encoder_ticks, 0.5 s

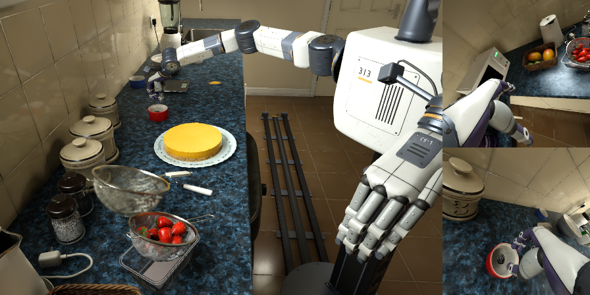R joints 73 88 -95 56 -111 48 -117, 375 -853 94, 1 0 -100, 19 -98 0, 30, tips 15 24 124, 24 68 125, 6 69 125, -10 41 63, -21 40 57. L joints 78 57 -46 121 -111 103 -129, 501 253 350, 0 0 -100, -100 0 0, 96, tips 15 12 123, 21 -106 124, 4 -106 125, -13 -107 122, -28 -104 102. Torso joints 797. Base. Camera 849 399 665, -46 -71 -53, -84 54 1
2875,3053,969,2682,781,2599,711,30,15,24,124,24,68,125,6,69,125,-10,41,63,-21,40,57,2933,2695,1530,3422,783,3214,585,96,15,12,123,21,-106,124,4,-106,125,-13,-107,122,-28,-104,102,797,0,0,2048

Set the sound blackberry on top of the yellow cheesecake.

2915,3128,1055,2932,688,2684,705,34,15,22,124,24,71,125,6,71,125,-10,40,66,-21,40,59,2933,2694,1530,3422,783,3214,585,96,15,12,123,21,-106,124,4,-106,125,-13,-107,122,-28,-104,102,797,0,0,2048
